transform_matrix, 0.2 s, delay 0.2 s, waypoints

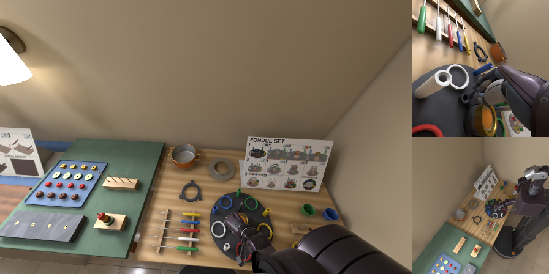R 257 -182 56, 18 -13 -97, 90 43 11, 0, tips 11 36 103, 23 49 106, 4 42 103, -8 36 47, -19 35 43. Base. Head -17 47. Camera 123 -24 824, 65 -20 -73, -29 -96 0
matrix: -0.401 0.898 0.179 0.257 0.895 0.426 -0.132 -0.182 -0.195 0.107 -0.975 0.056; gripper: 0.000; thumb: 0.011 0.036 0.103; index: 0.023 0.049 0.106; middle: 0.004 0.042 0.103; ring: -0.008 0.036 0.047; little: -0.019 0.035 0.043
base: 0.000 0.000 0.000
head: -0.299 0.821

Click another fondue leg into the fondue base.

matrix: -0.403 0.899 0.170 0.257 0.895 0.426 -0.134 -0.184 -0.193 0.098 -0.976 0.056; thumb: 0.014 0.050 0.097; index: 0.018 0.037 0.102; middle: 0.004 0.037 0.101; little: -0.018 0.035 0.043
base: 0.000 0.000 -0.001
